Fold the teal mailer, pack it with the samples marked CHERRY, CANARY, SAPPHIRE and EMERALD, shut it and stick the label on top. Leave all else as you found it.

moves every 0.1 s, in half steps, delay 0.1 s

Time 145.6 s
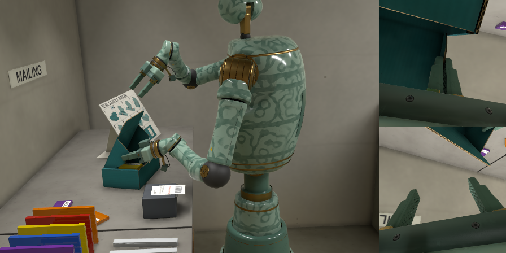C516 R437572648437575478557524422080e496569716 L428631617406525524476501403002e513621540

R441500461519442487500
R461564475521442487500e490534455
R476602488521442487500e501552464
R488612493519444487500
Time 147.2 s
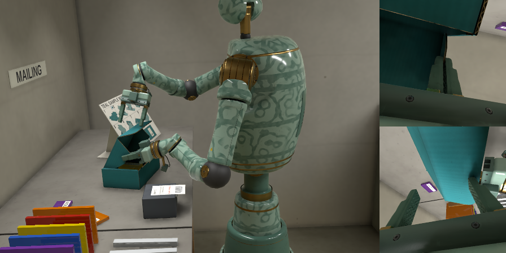C516 R436607639476589462596515475079e497584706 L428631617406525524476501403002e514621540

R500556500498500490500e512528486
R496554502498500490480e510526482
R486550504501500496500
R481542505503500503460
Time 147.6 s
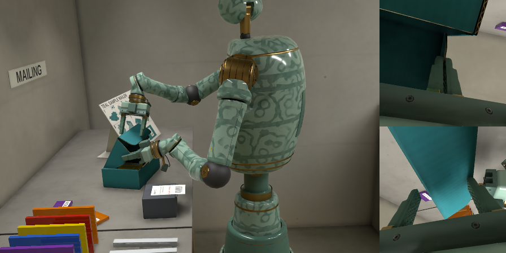C516 R435619639483590460596507475062e499590703 L428631616406526523476501403002e514621540

R479530506504500514474
R486530504506500524478
R489524504510500529500
R496522502510500529500
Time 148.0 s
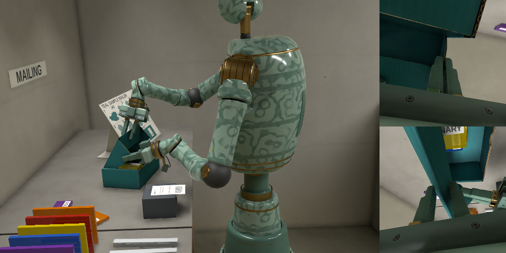C516 R431622640469588463594523475023e501593703 L428632616406526523476501403002e514621540

R497518500506500518500
hold
hold
hold
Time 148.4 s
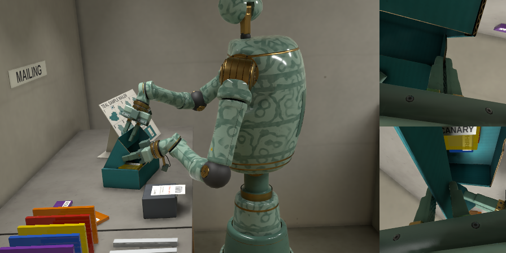C516 R430623641458584466590536476022e505597704 L428632616407527523476501403002e514621540

L497494500502500501514
hold
hold
hold
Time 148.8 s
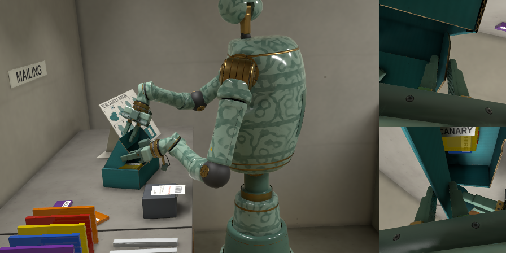C516 R430624641459585466591535476021e505597704 L428631616406526524476501403016e513621540

L507500498
L540490489
L566476477499498502506
L546464460
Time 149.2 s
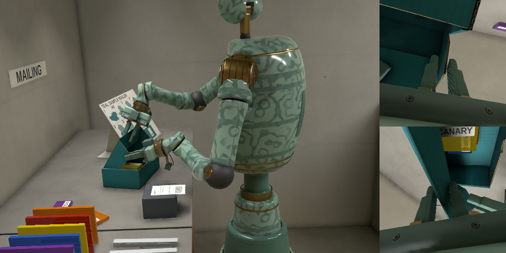C516 R430624641459585466591534476021e505597704 L434629615406526524476501403017e516621539

R502504501502500501500 L508454444500500500509e501478446
R508512499505500512500 L475448433e477468437
R515520497506502524500 L459446430500500500508e471462437
R519524495507502529500 L456442427e469454438
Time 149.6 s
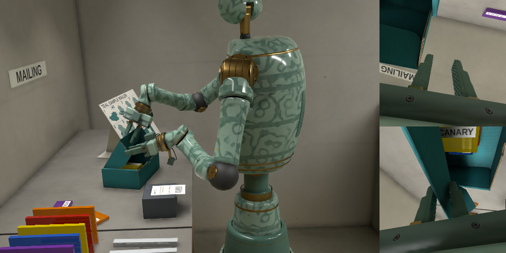C516 R431625640453583468588541477021e506598705 L434619602406526523476501403040e518618528

R518524497508500530500 L460446433e473452441
R518526497510500529500 L475466458
R518528497507500526508 L490488487
R518528497504500517500
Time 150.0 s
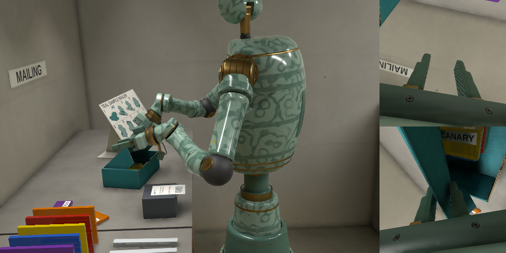C516 R435630639436572473576561480022e516606707 L427610591406526523476501403040e513609516

R518528497502500507521
R525528495498500490500
R532526493494500476500
R539524491495500472500
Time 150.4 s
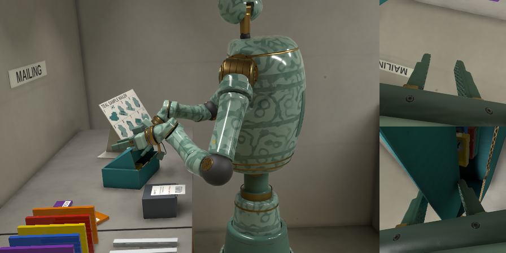C516 R440635638435571473576561480048e521610707 L427610591406526523476501403040e513609516

R543522489493500474527
R540526489492500472500
R535530493494500469500
R526534493493500468500
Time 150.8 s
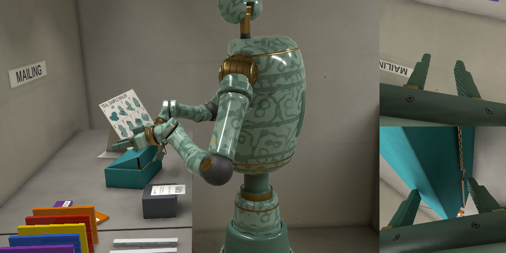C516 R449640636451581469587544477076e522611707 L427610591406526523476501403040e513609516

R515534494492500470500
R507534498495500481500
R503530500498500490500
R502518501
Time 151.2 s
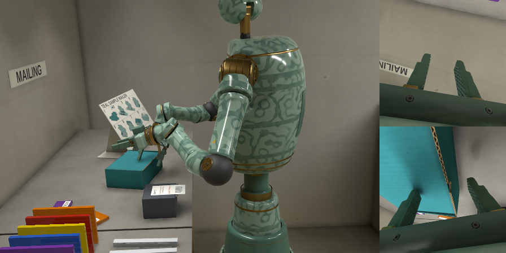C516 R451647635465587465593527475076e520610705 L427610591406526523476501403040e513609516

L500500500
R500516500
hold
hold
hold
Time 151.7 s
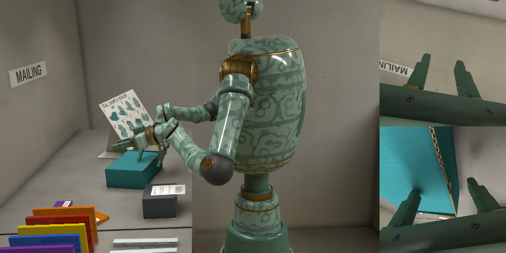C516 R452647635464587465593528475076e520610705 L427610591406526523476501403040e513609516

L497502500
L496502499
hold
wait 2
R503494500 L509502489488508505500
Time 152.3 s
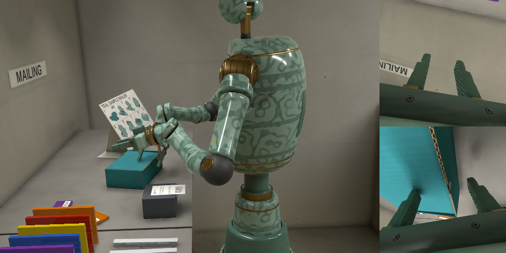C516 R452647635464587465593528475076e520610705 L427610591406526523476501403040e513609516

R502470501 L518506478477516509500
R493442512502508494500 L523506475474520512500
R484428526504516493460 L526506475473520514500
R471438544504520493460 L526506475471520513500
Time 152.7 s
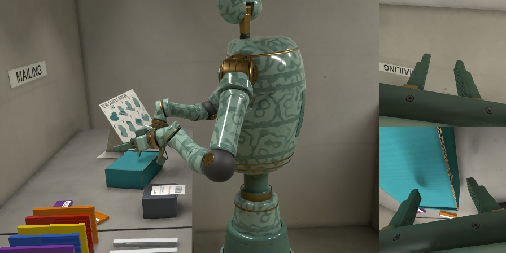C516 R451641636466588466593526473075e517608706 L430611587407524529467486407040e515602507

R457454561505522491460 L523506475473520511497
R452460567505522491464e471468513 L522508474474520512500
R454458568504522493500 L525508474474520512500
R454460568505520494500 L526506472474518512500
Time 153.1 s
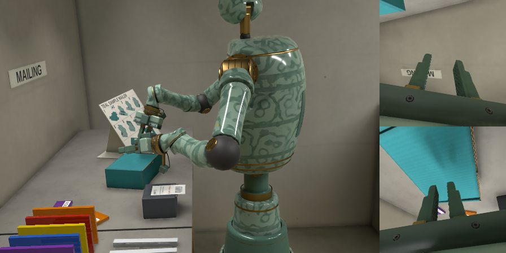C516 R443630648467591475589521460001e511601709 L436613582410522538456463418037e516589497

R458462564505520494500 L525506474473518514500
R475476539504512495500 L525508476471520513500
R491492514501504498500 L526508475473520511500
L526508475474520512500
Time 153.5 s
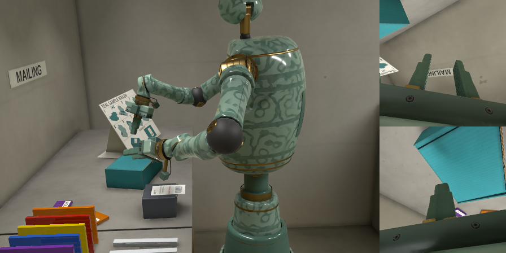C516 R434622661469593482584518449000e506593712 L441615576414523547450443435037e517575490

L526508475474520512495
L529508475471518513500
L535510474471516513500
L544512472473514514500
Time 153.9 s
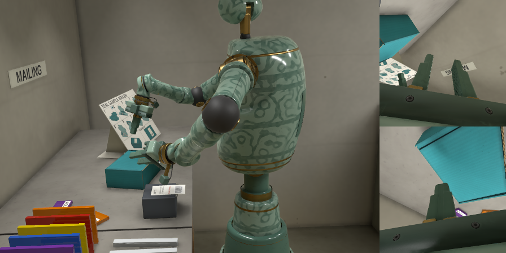C516 R434622661469593482584518448000e506593712 L447617570420526554447427457032e514560487

L556516471472514515500
L566520471470510514500
L574520470469508516500
L580522470470508517500
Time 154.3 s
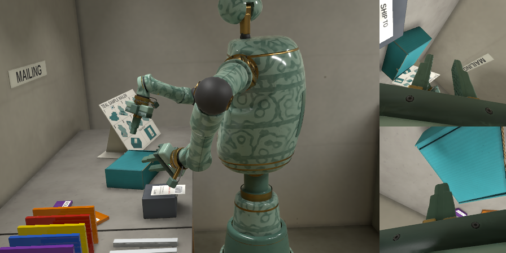C516 R434622661469593482584518448000e506593712 L459620564423530556453414479032e510549488

L582522470470506517500
L583522472472504515500
L583522478474502512500
L582522485480496509500
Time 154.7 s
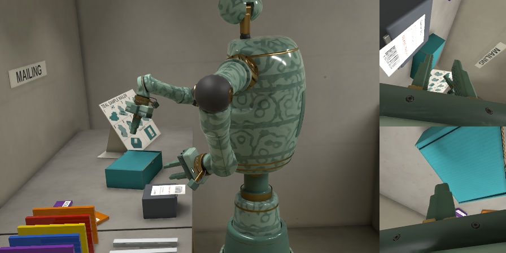C516 R434622661469593482584518448000e506593712 L479626557421532552464407504032e512551487

L583520494484492507500
L582520498485490506500
L577518499489490504500
L547512500493494502500
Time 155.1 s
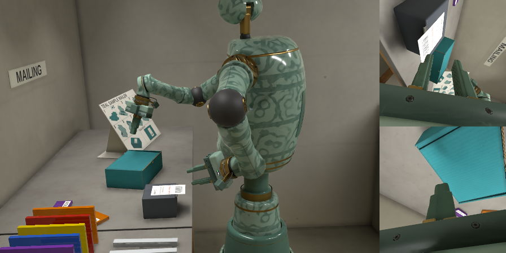C516 R434622661469593482584518448000e506593712 L495630555417534544469406513032e520559486

L514504502
hold
hold
hold
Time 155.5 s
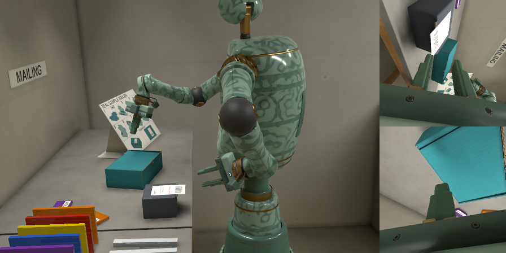C516 R434622661469593482584518448000e506593712 L501632555416535541469406516032e525563486

hold
L503498500
R501500498
hold
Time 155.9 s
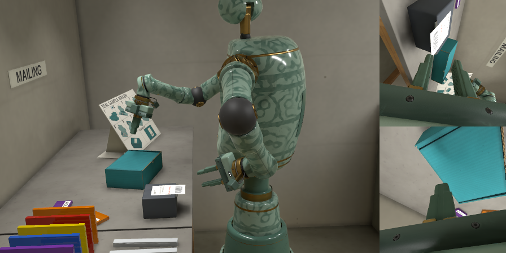C516 R434622661469593482584518448000e506593712 L501631555416535541469406515032e525563486

L502500501
hold
hold
L481522510507500511500
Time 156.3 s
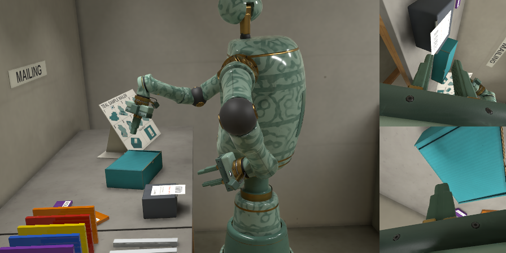C516 R434622660469593482584518448000e506593712 L502631555416535541469406515032e525563486

L462546521511500522500
L458552522511500525500
L459546521511500522500
L462530521507500514500
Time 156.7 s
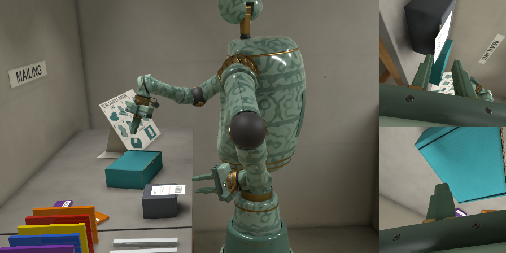C516 R434622660469593482584518448000e506593712 L494640559412518543484402508032e534579490

L463512519
L466504516
L469502516
L481500510
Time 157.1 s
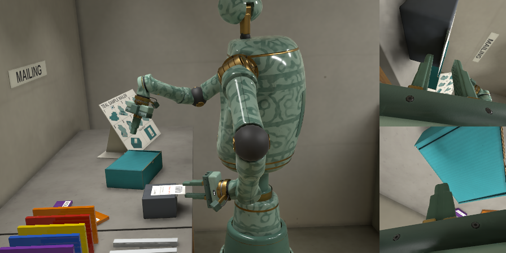C516 R434622661469593482584518448000e506593712 L487643563411513543488401506032e533582491

hold
hold
L503500500500500500468
hold
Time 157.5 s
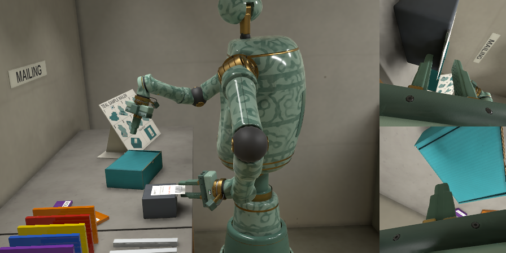C516 R434622660469593482584518448000e506593712 L484643564411514543488401506032e533583491

hold
hold
hold
hold
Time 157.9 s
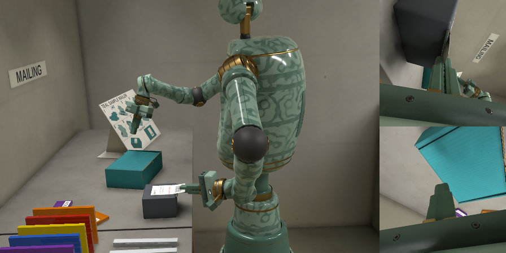C516 R434622660469593482584518448000e506593712 L484643564411513543488401505000e533583492

L503488500
L505472497
L514464493497500497500
L519462490497500497500
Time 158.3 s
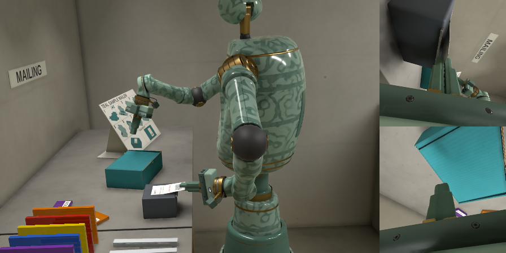C516 R434622661469593482584518448000e506593712 L485639564411514543487401506000e532579490

L527460486497500495500
L534458484497500495500
L538456482497500495500
L537458481497500495500
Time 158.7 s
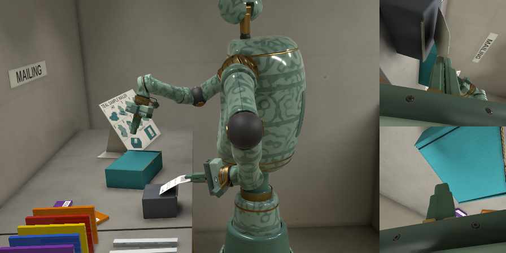C516 R434622660469593482584518448000e506593712 L492631561412519543483402508000e528568487

L522474489
hold
hold
hold
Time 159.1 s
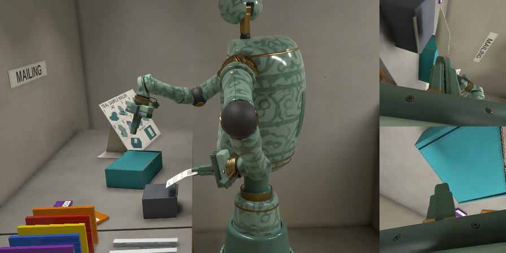C516 R434622660469593482584518448000e506593712 L495626559412521543481402510000e526565486

L456502513
L410504527
L394502537500502500500
L398500545501506498500
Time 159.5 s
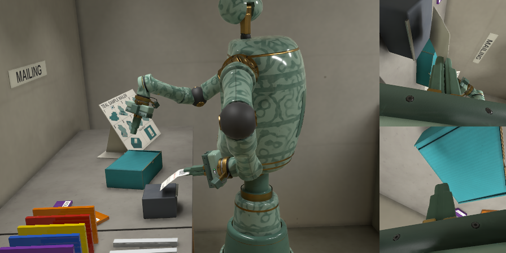C516 R434622660469593482584518448000e506593712 L483627563412521543482402509000e523567487

L407498555501510498500
L414498566500510500500e486546514
L424494579498510499500
L439492592498512499500
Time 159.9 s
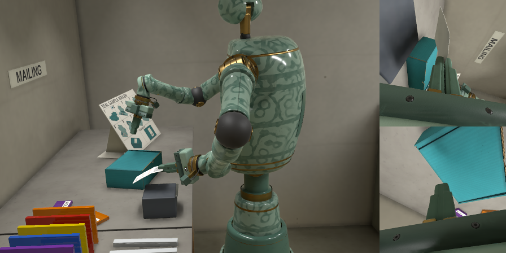C516 R434622660469593482584518448000e506593712 L465627573414520548482402510000e522574489

L461488603500514500500
L482484610500512500500
L495484615500512497500
L499488617500514497500e462574570
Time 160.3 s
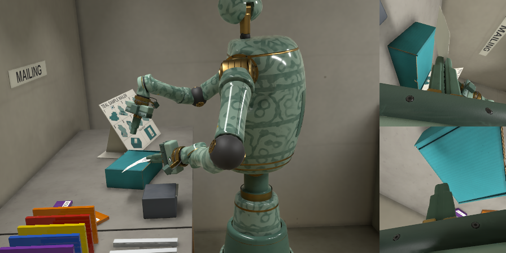C516 R434622660469593482584518448000e506593712 L455624598419520555483402512000e517596502

L497494617500514500500e456566578
L489498616500512500500
L480506611500510500500
L471512606500508500500
